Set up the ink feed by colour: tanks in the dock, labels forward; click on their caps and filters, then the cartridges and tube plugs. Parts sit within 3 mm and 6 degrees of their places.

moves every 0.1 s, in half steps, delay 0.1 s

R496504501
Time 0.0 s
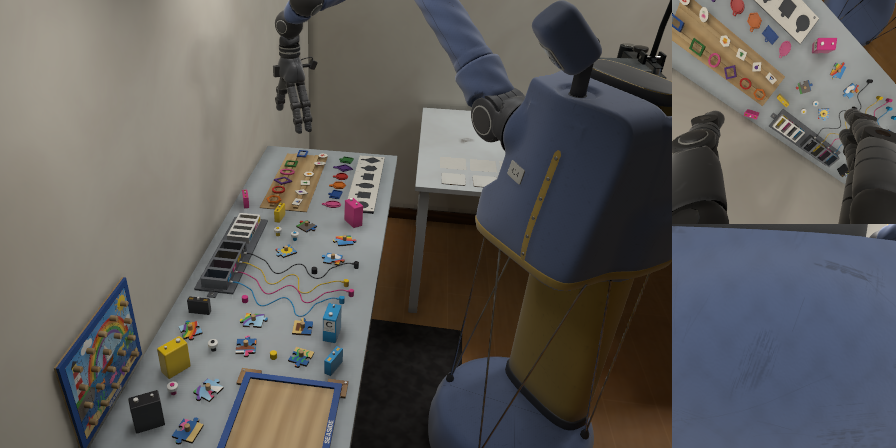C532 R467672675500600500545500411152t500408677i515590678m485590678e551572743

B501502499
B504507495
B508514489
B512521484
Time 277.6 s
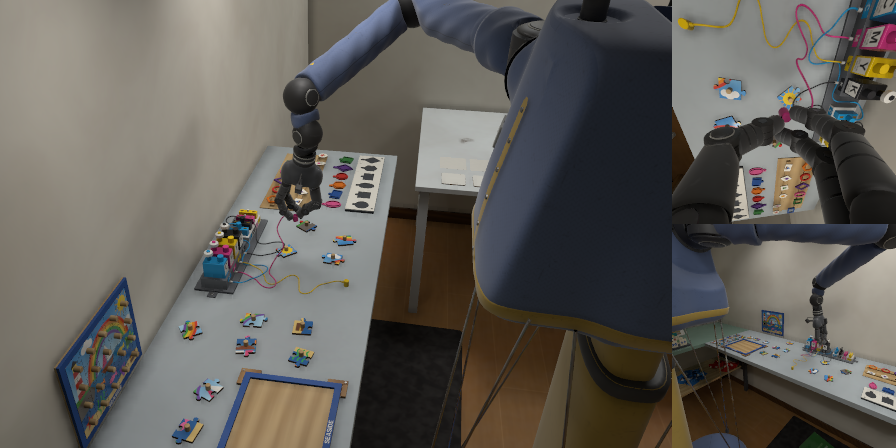C532 R470720620486598516402484515000t500489674i515516678m485498674e549593678

R423506583500510506500
R423508583499510504500
R421508584500510506500
R423512583500510506500e487500494
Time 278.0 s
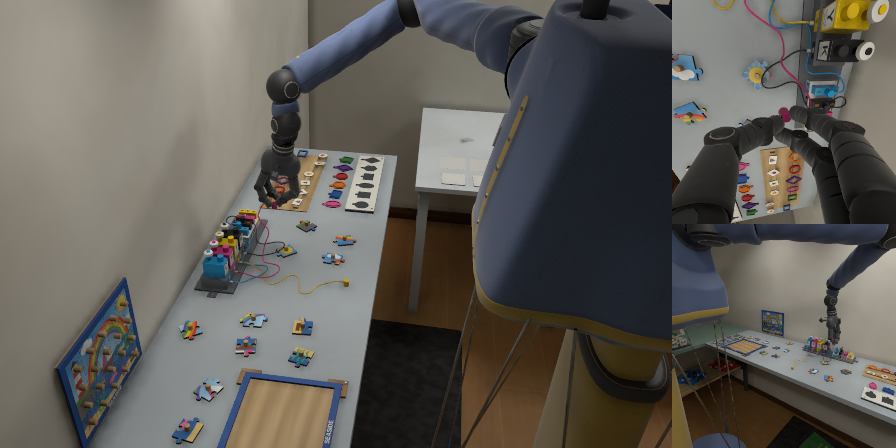C532 R453720637484597516404481522000t500489674i515516678m485498674e548594677

R426524580500508506500e480502490
R429536577499508504500e475508489
R441554562499506504500
R457566546501506504500
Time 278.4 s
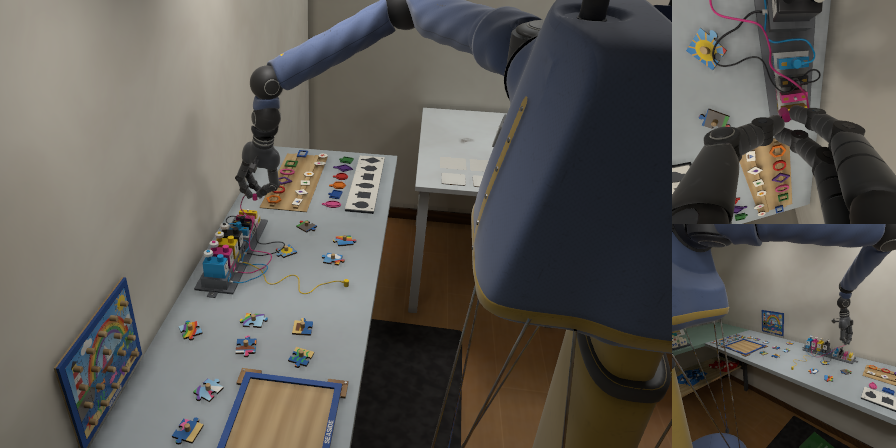C532 R438725654483597517407478528000t500489674i515516678m485498674e541597674

R477560527
R491542511
R499524503
R500512500
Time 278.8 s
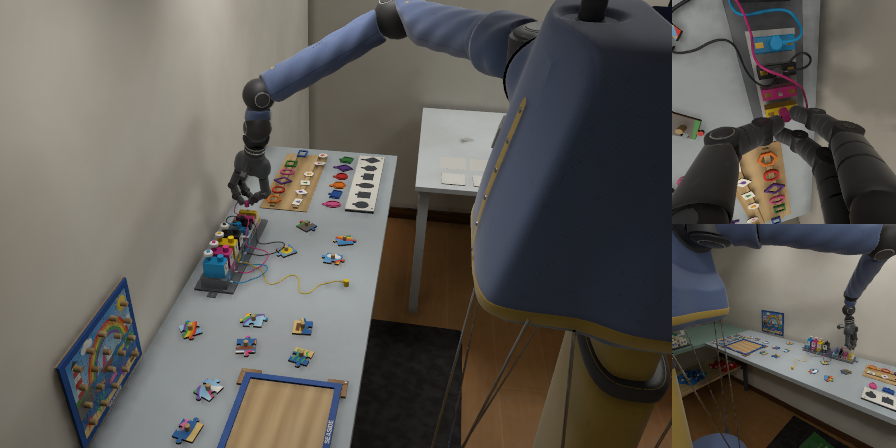C532 R434735659482597518407477530000t500489674i515516678m485498674e538601672

hold
hold
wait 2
R498506501
hold
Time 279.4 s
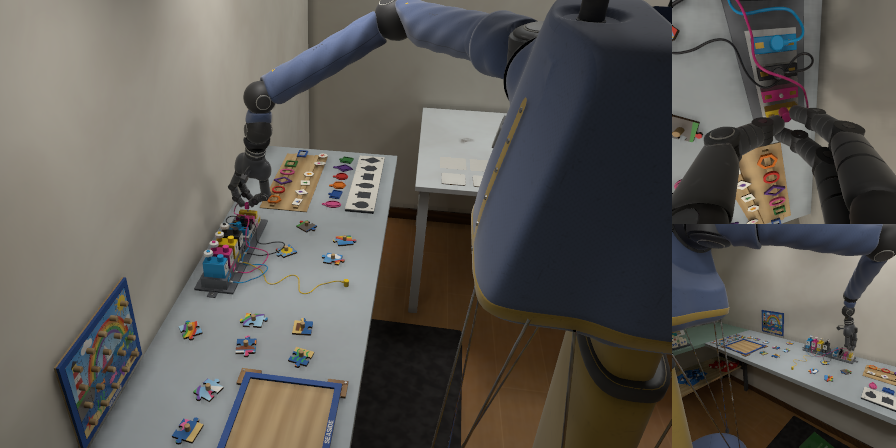C532 R434736658482597518407477530000t500489674i515516678m485498674e538601672

hold
hold
R497508491494500506500
R495512480489500510500
R496514482490500508500
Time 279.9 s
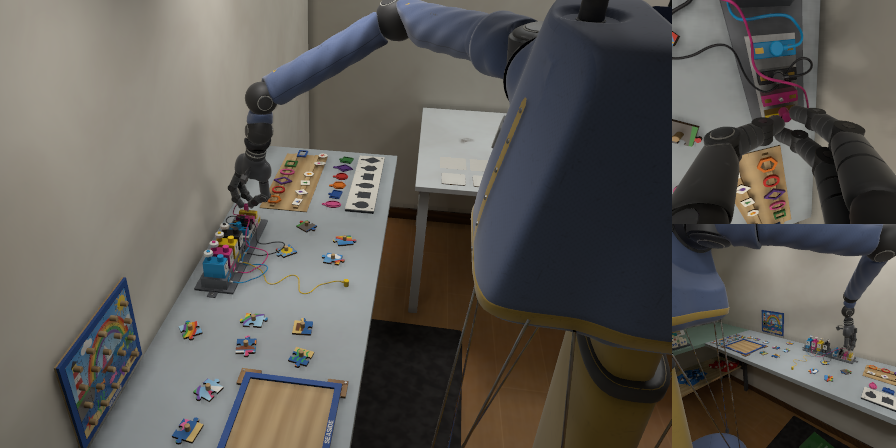C532 R434737656478597514408475531000t500489674i515516678m485498674e541602674

R494512489
R496514495
R497516499e503498501
R499516503e503496501
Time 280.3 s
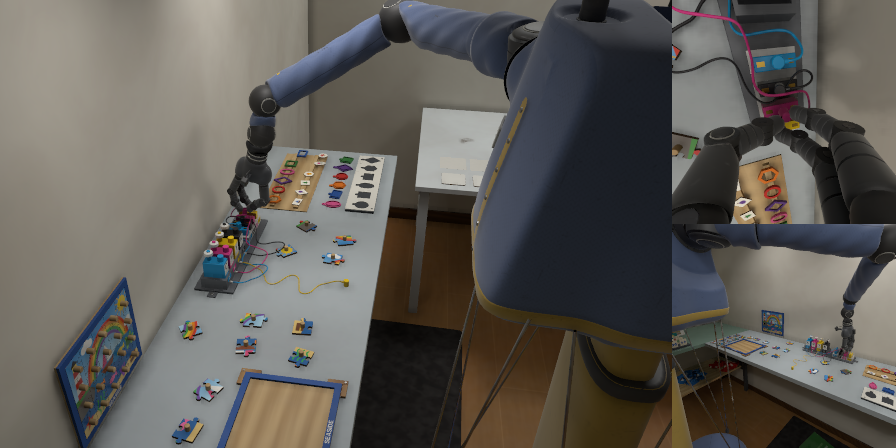C532 R433739654477597512409474531000t500489674i515516678m485498674e541603673

R499514504501494502500e505498503
R500514506500470500500e518494509
R498516507500442500500e525490513
R496516508499426498500e520488510
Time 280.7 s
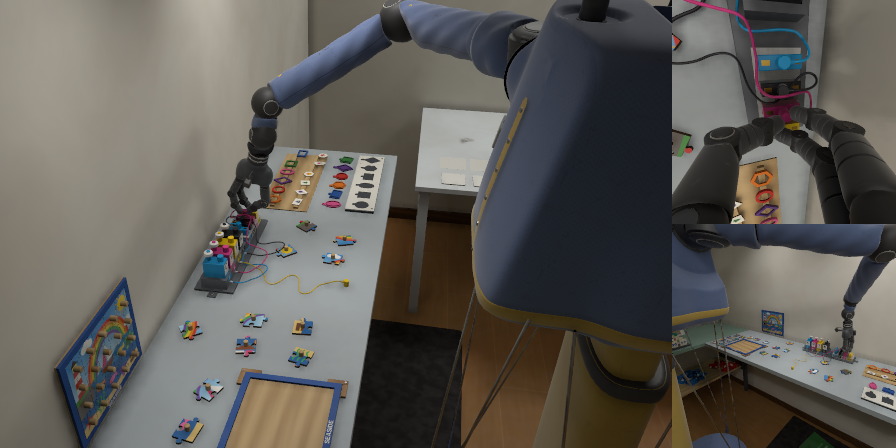C532 R433740654474596508404473512000t500490674i515516678m485498674e543602674

R496516508499426498500e515488508
R497514505499452498500
R499514503
hold
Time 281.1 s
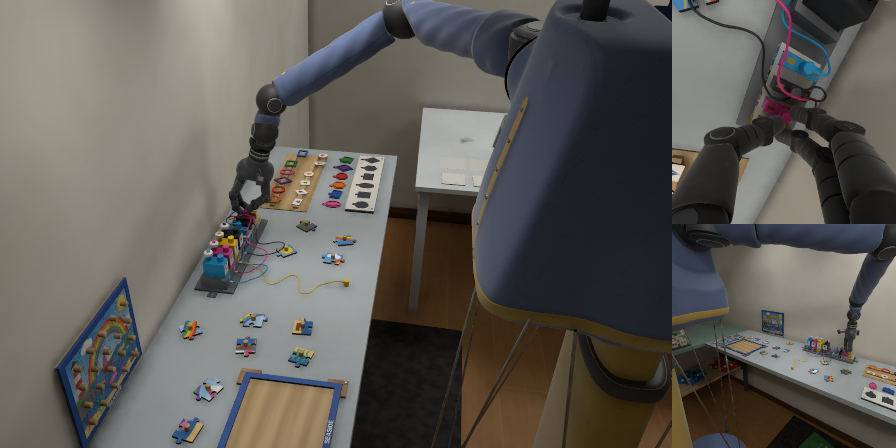C532 R432740654473596498406474479000t500490674i515516678m485498674e543601675

hold
R504516501500530500500
R508518497500562500500
R509518497500576500500e492510496
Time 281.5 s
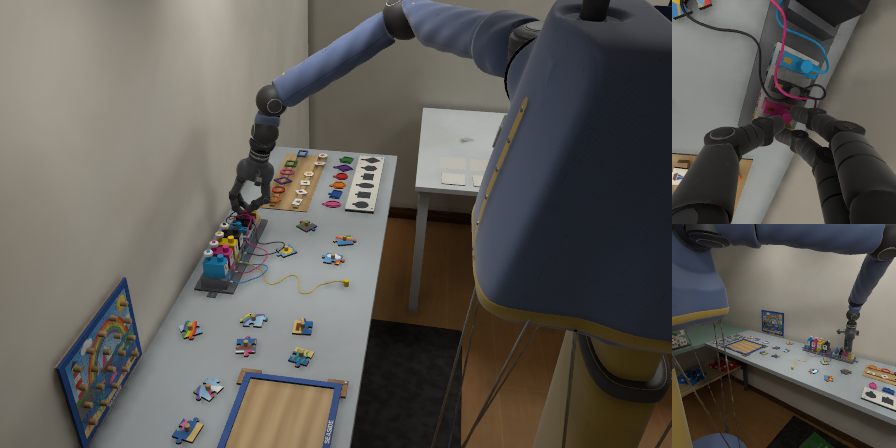C532 R432740654473596502404473492000t500490674i515516678m485498674e544601675

R507520496500566500500
R503520501501516497500
R499520504501460497500
R500522506501436497500
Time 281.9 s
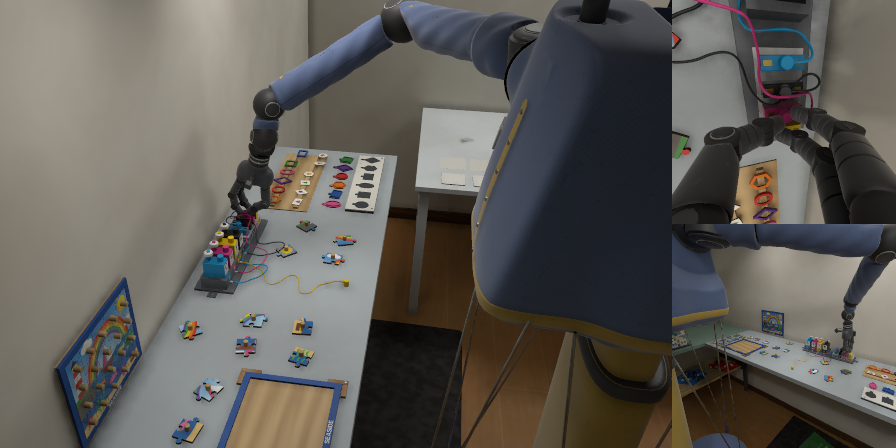C532 R433741654474596509405473518000t500490673i515517678m485498674e542603674

R500520506499442498500e513490506
R503520503499486498500e503496501
R504520501499532498500e495504497
R508520497499562498500e494514496
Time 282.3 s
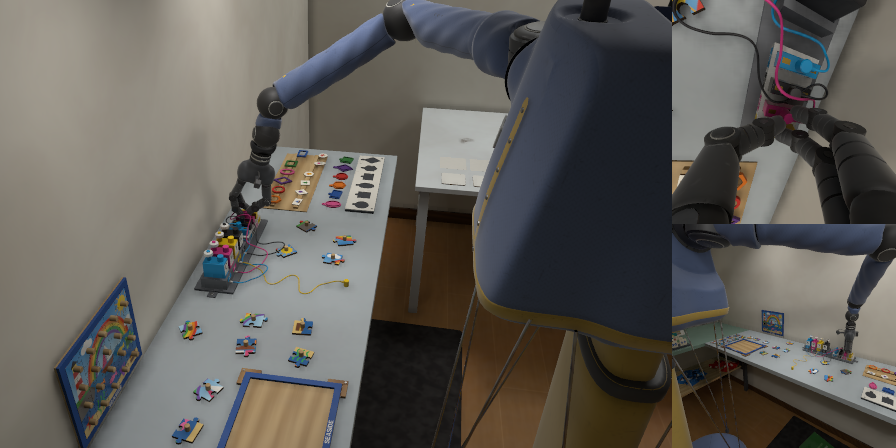C532 R433742654473596504404473501000t500491673i515517678m485498674e543602674

R507520496500562500500e489516493
R504520501502514499500e497504499
R502520506501460497500e508492506
R499520509501436496500
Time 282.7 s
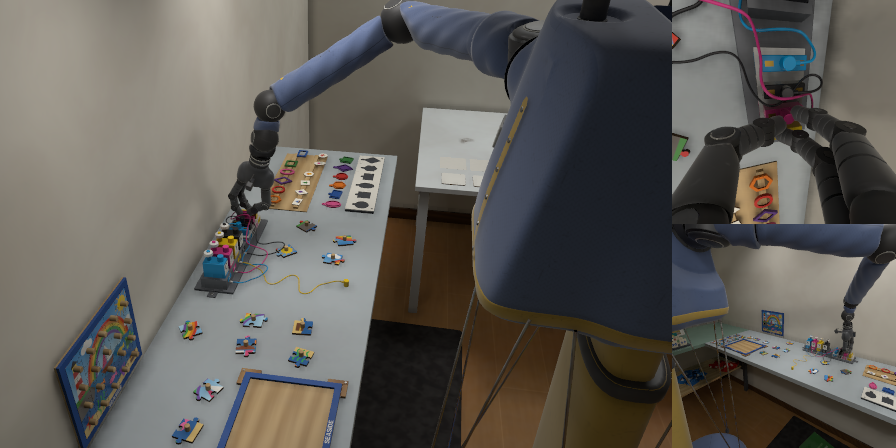C532 R433742654473596507404473511000t500492673i515518679m485498674e543603674

R498518507501440497500
R497510505499462498500
R497502503499484498500
R497502503
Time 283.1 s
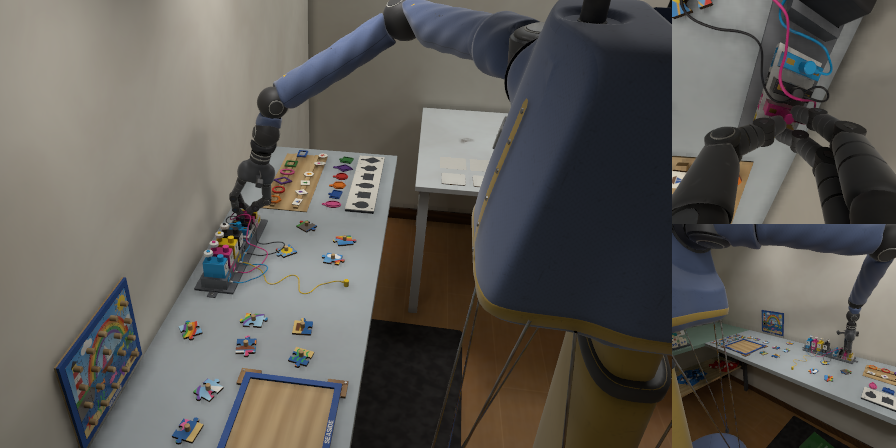C532 R432741654473596499405473484000t500491673i515518679m485498674e544602675

hold
Rt500522488i500473488m500486493
hold
Rt500517492i500477491m500490495
Rt500512495i500481493m500494497
Rt500509496i500484494m500497498
R499504504
Rm500496498
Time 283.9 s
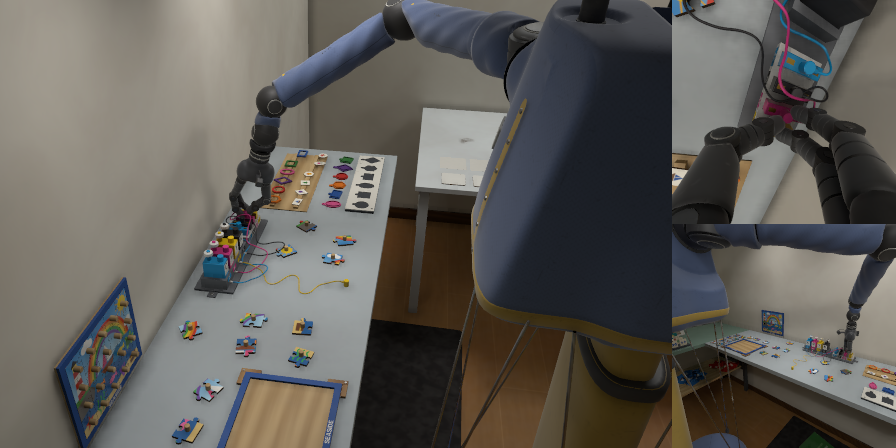C532 R432741654473596499405474484000t500490674i515518679m485499674e544602675

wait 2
Rt500505498i500492497m500498499
Rt500499500i500499500m500499500
Rt500498500i500501500m500502500
Rt500497500i500502500m500503500
Rt500496500i500503499m500505500
Rt500494501i500504499m500512502
Rt500494502i500503499m500515503
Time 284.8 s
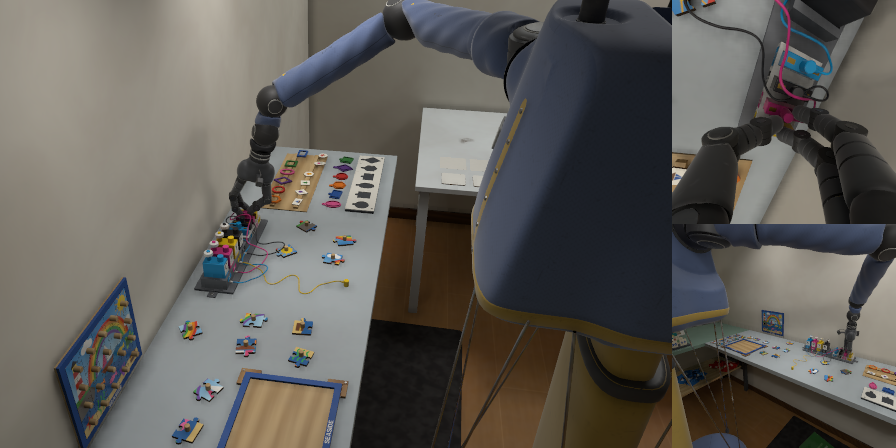C532 R433741655473596499405474484003t500487674i515521679m485503674e544602675

Rt500493503i500500499m500514503
Rt500492503i500497499m500509502
Rt500491503m500505501
R499502503t500491503
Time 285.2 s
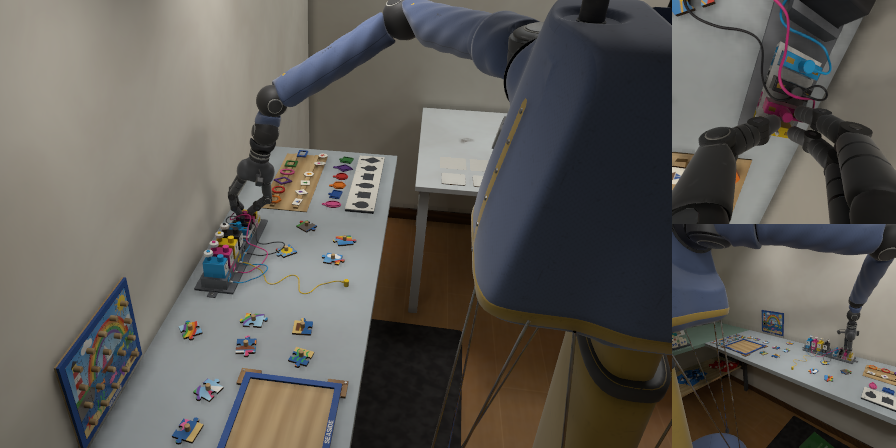C532 R432741655473596499405473484013t500484675i515522678m485517678e544601675

R501490502t500490503
R501484504499500498500i500499500
R501482504498500494500t500500501
R506488506495500491500t500504499
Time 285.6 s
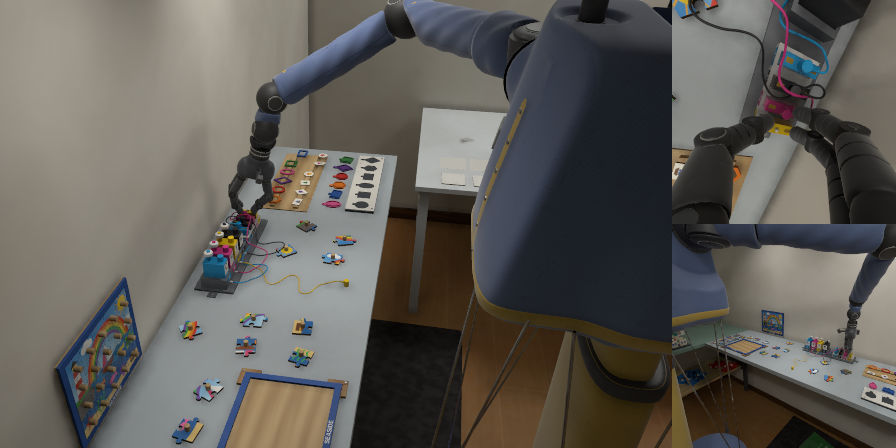C532 R433738655474597499405474484023t500474678i515520678m485519678e545600675

R512496511492500490500
R516506516494500489500
R510510511496500493500
R504514505
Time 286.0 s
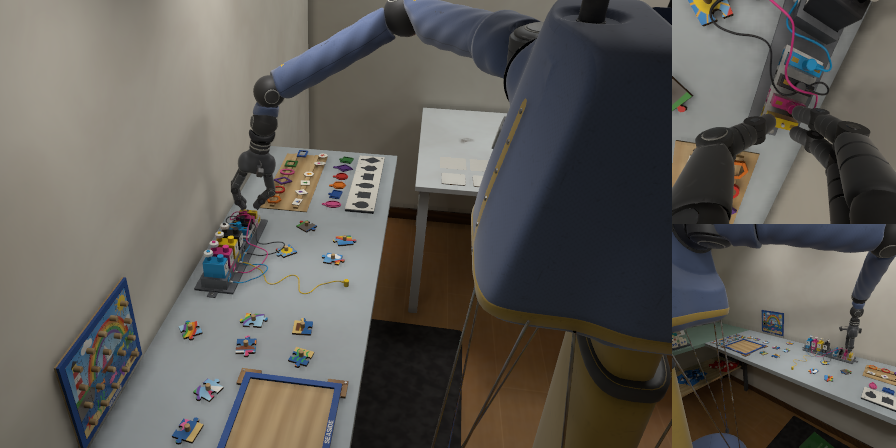C532 R436736657480598495403480485019t500478677i515520678m485519678e544599675

R501518504t500501500e503496501
R501520502
R501518502
R503524503
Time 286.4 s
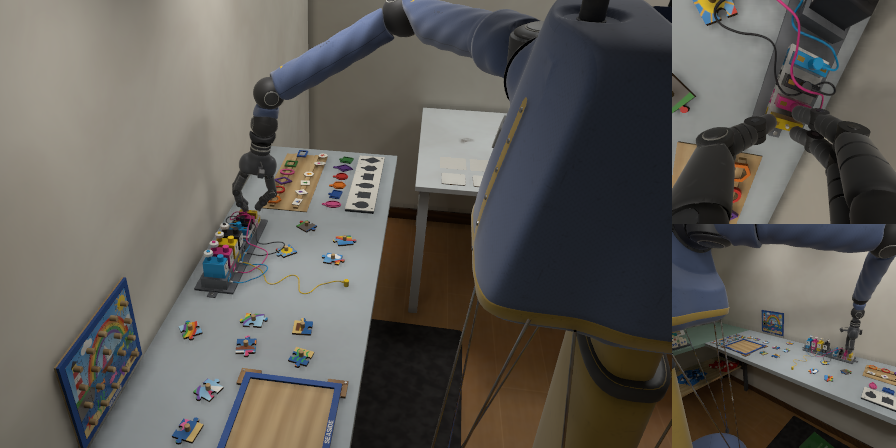C532 R436738657481598495403480485018t500479677i515520677m485519678e544600675

R506532504
R506534504i500500502
hold
R503526503
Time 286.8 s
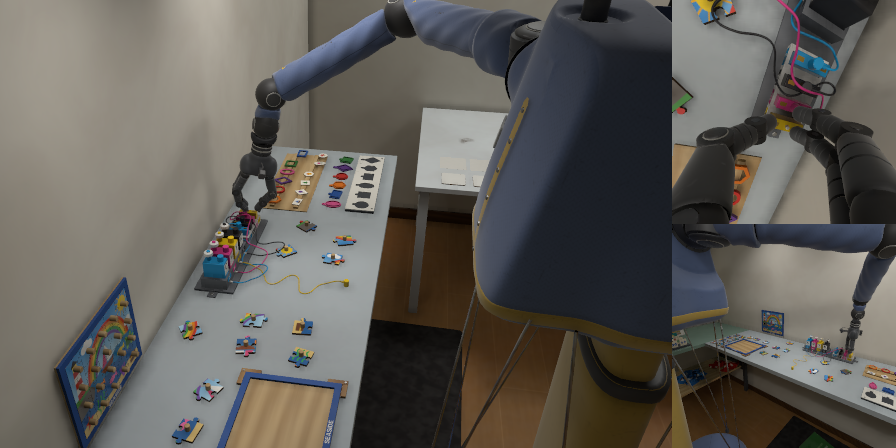C532 R436739657479598494404478485018t500479677i515520676m485519678e545600675

R501514504i500499504
R499504503
R499494503i500500504
R498492501
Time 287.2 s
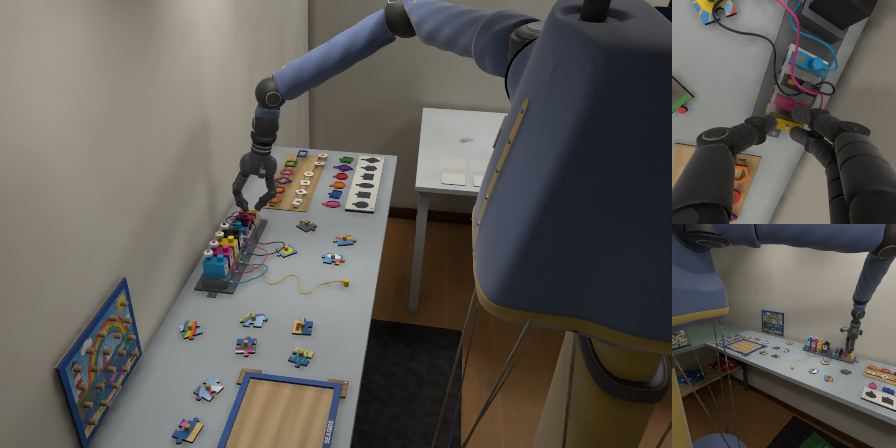C532 R436738657480598494403479485017t500479677i515519678m485519678e545600675

Ri500500501
R498500501i500500498
hold
hold
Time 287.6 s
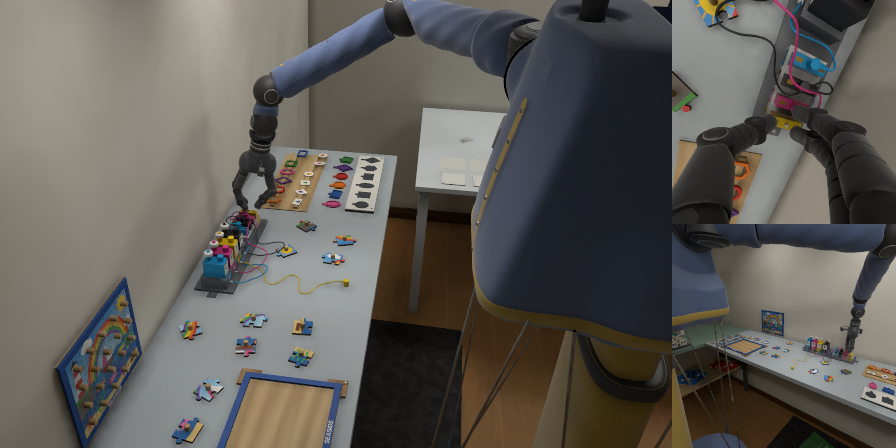C532 R436736657481598495403480485017t500479677i515519679m485519678e544599675

R504494499
R511482490
R533482468502500499500e532480514
R557492445504500499500e542482517
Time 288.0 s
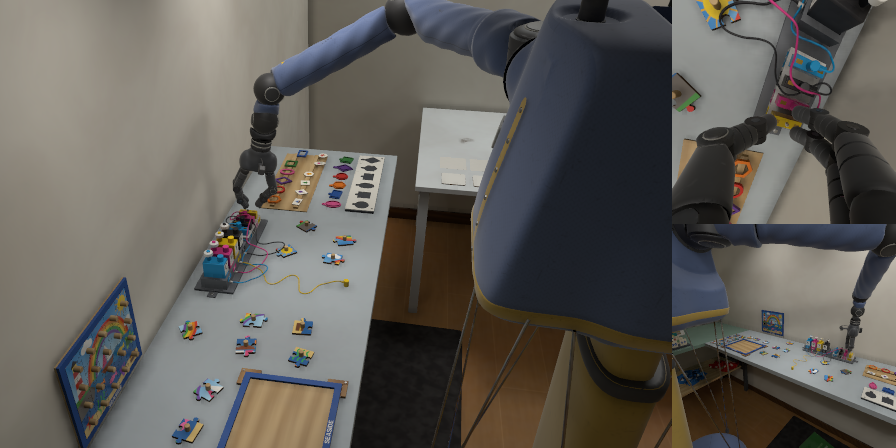C532 R438733655481598495403480485018t500479677i515520678m485519678e547597677

R572500431506500498500e544488517
R574506426505500496500e536498513
R572508427505498496500e529498509
R574514426505498496500e522498507
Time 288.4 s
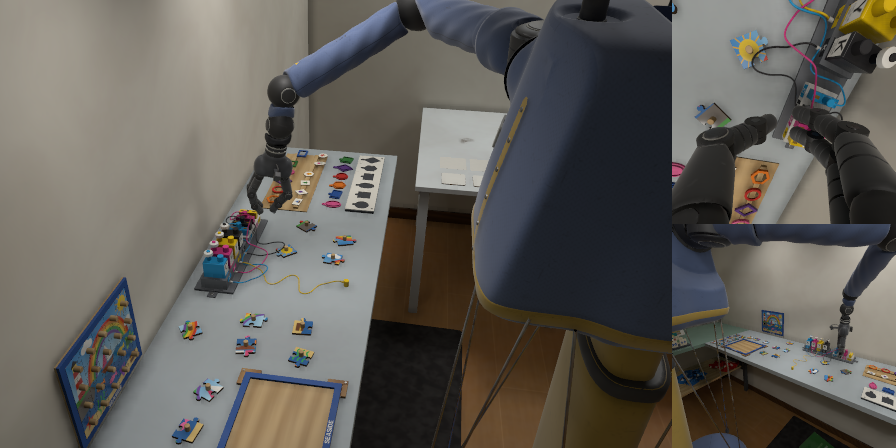C532 R451732642482598499403482484018t500479677i515520678m485519678e553596679

R574510426507498496500
R574512426507498496500
R574510426508500497500
R574512426508500497500e490504495
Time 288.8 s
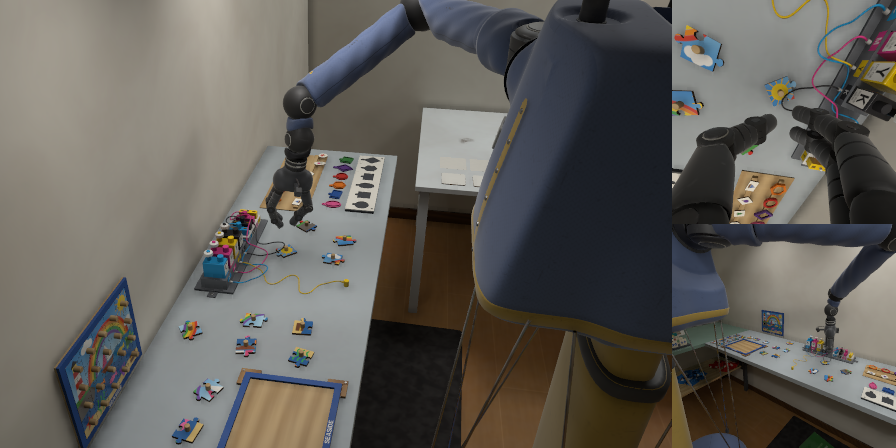C532 R469734624484599505403485482018t500479677i515520678m485519678e556597680

R574512426507498496500
R572512427507498496500
R574512426507498496500
R574512426507498496500e451512481
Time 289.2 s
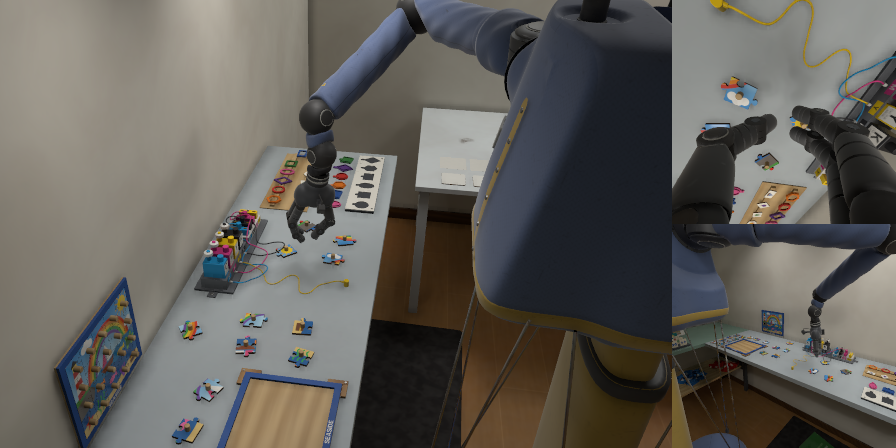C532 R486736608485598511403488480018t500479677i515520678m485519678e550600678

R574516426505500496500e440512474
R572522427505500496500
R567532431505500496500
R560542440506498498500
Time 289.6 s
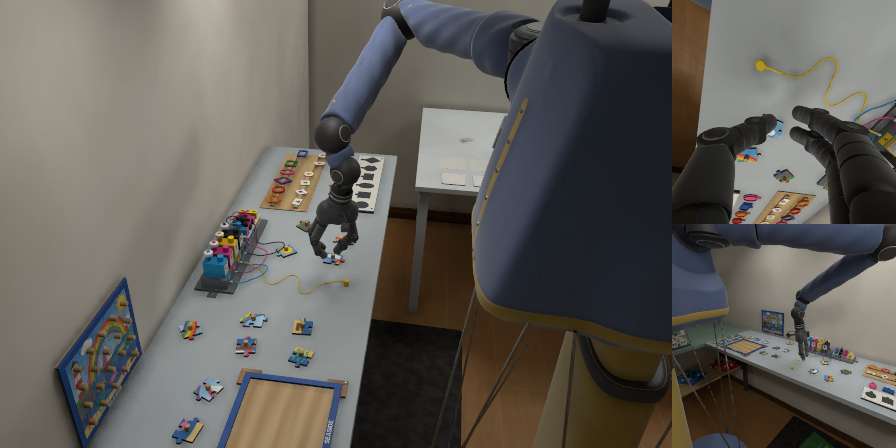C532 R502739592487598515403491479018t500479677i515520678m485519678e537605671

R540544461
R520538483
R506524498
R501510502
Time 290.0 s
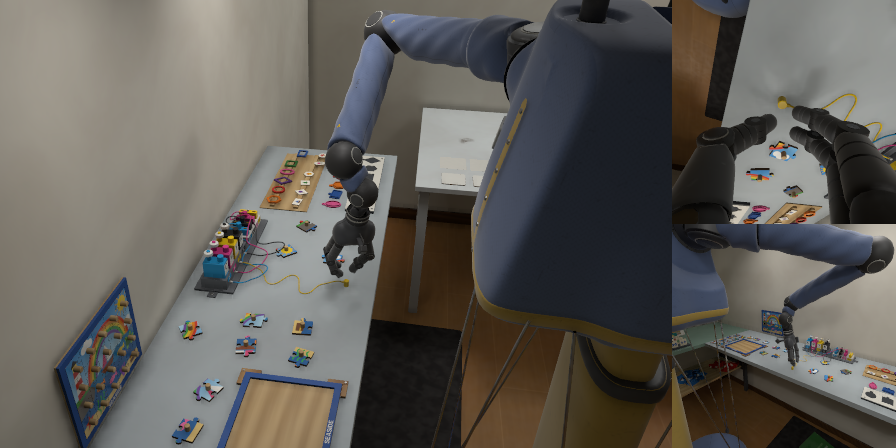C532 R509746585488598517403491479018t500479677i515520678m485519678e531612667

R499504503499500498500
hold
hold
R498504501500492500500
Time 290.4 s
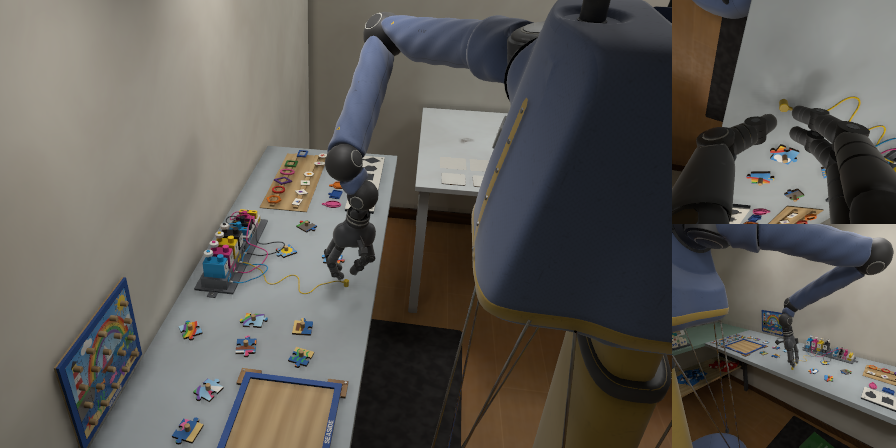C532 R509747585488598517403492479018t500479677i515520678m485519678e531612667

R497506503500486500500e501496502
R497510503500484500500
R497514503500486500500
R499522503499490498500
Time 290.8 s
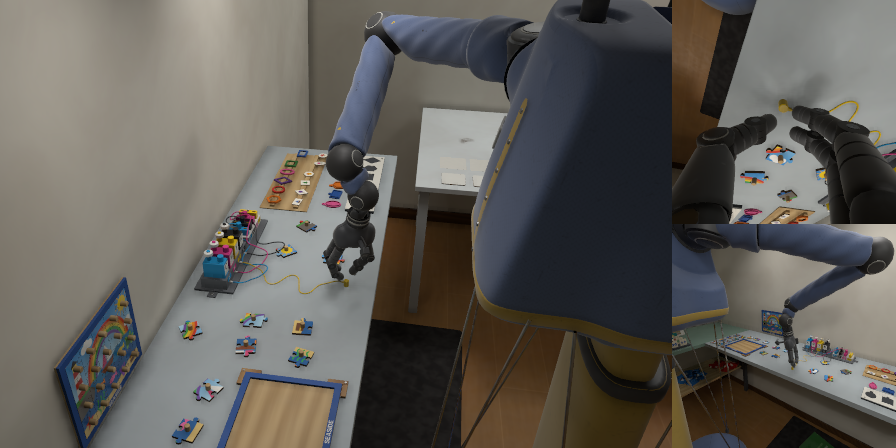C532 R509748585487598516405492470018t500479677i515520678m485519678e532612668

R499526503
R498524501
R498520501
hold
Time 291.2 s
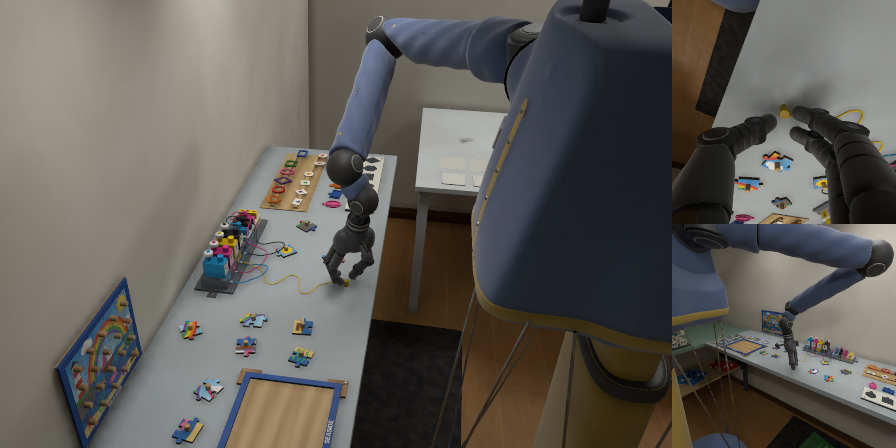C532 R509751585487598516406493467018t500479677i515520678m485519678e533614668

hold
hold
hold
R499504503t500505500i500495500m500496500
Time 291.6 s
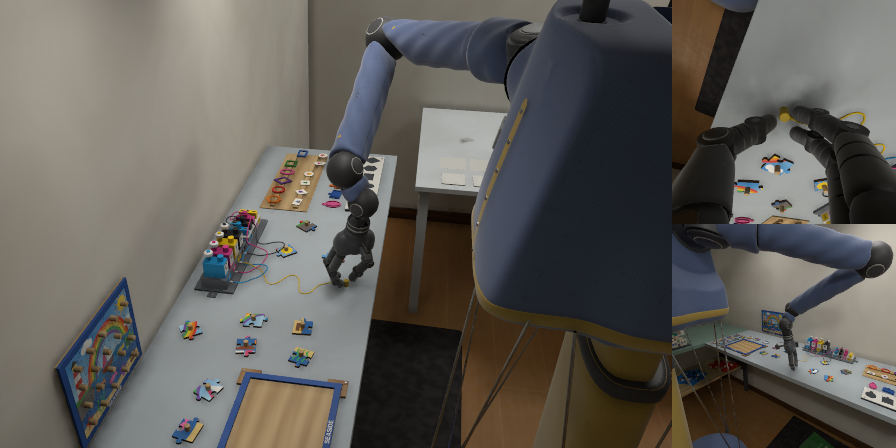C532 R509752585487598516406493467018t500479677i515520678m485519678e533615668

hold
Rt500506500i500494500m500496500
Rt500506500i500494500m500495500
Rt500501499i500499499
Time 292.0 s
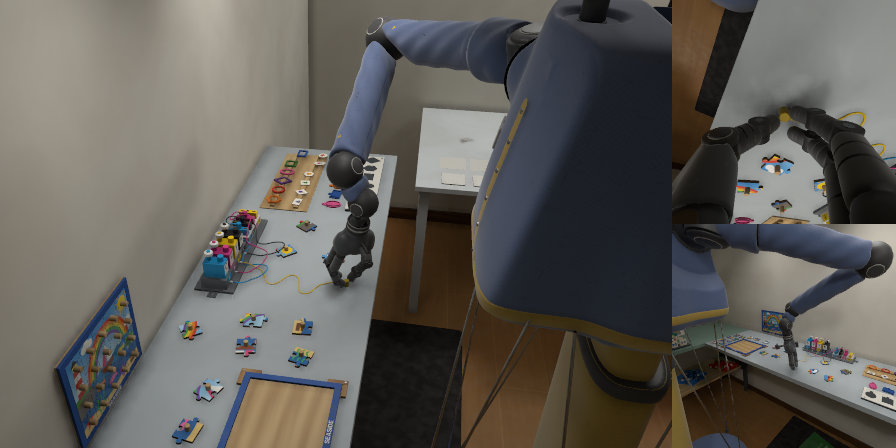C532 R509753585487598516406493467008t500484677i515515679m485514678e533615668

Rt500500499m500495500
Rm500495500
Rm500495500
Rt500506497i500495498m500497498
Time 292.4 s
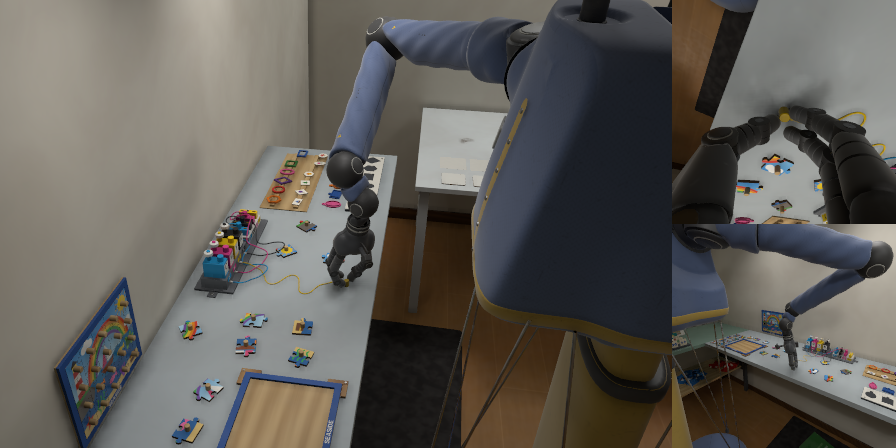C532 R509753585487598516406493467006t500484677i515516678m485509678e533615668

Rt500519491i500485494m500489494
Rt500529484i500476489m500481489
Rt500530483i500473487m500481489
R499500503m500486492
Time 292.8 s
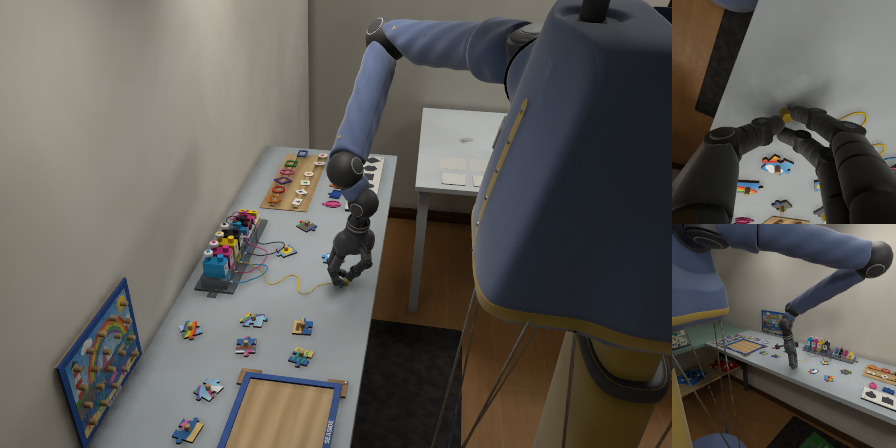C532 R509753585487598516406493467000t500490674i515517678m485500673e533615668

R499490503t500526485i500472487
R497472503
R494444506498504501500e503460509
R489418512499508503500e507444515
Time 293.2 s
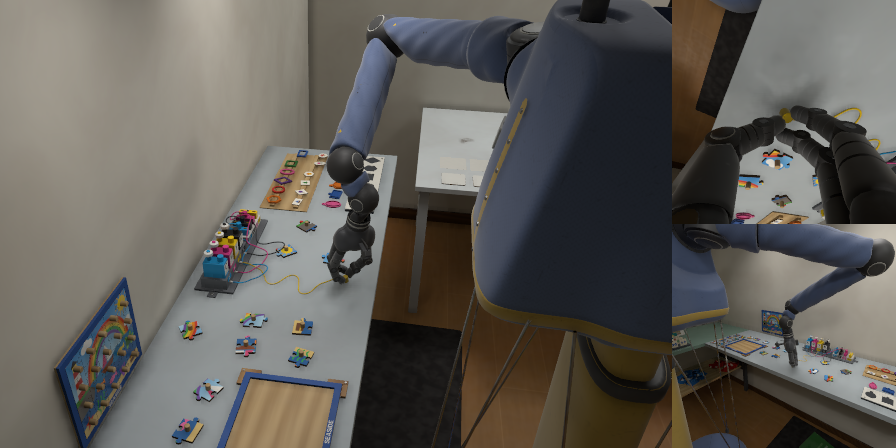C532 R509746585487598515406492468000t500491674i515517678m485500673e534611669

R481404524499510503500e517432518
R468404536499514503500e531432523
R451416555496516501500e550432529
R439436569496516501500
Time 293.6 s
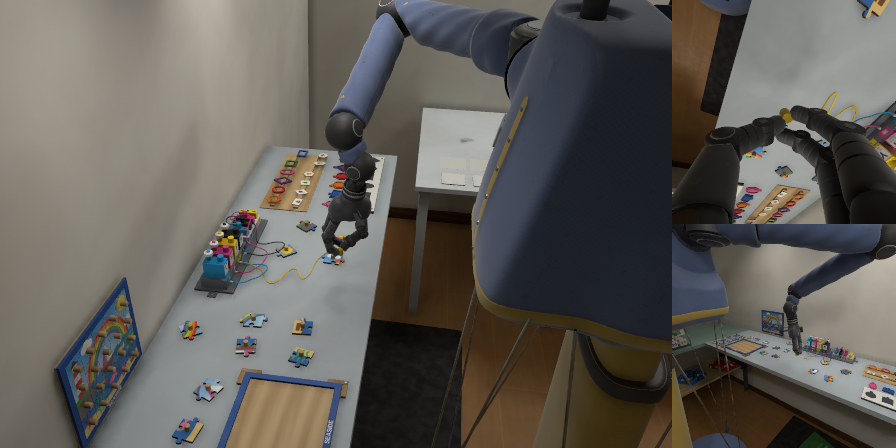C532 R503726592486598515403489477000t500491674i515517678m485500673e543596675

R428464581499516503500
R421482586499518503500
R418498589497520505500
R420502588497520505500e531488511
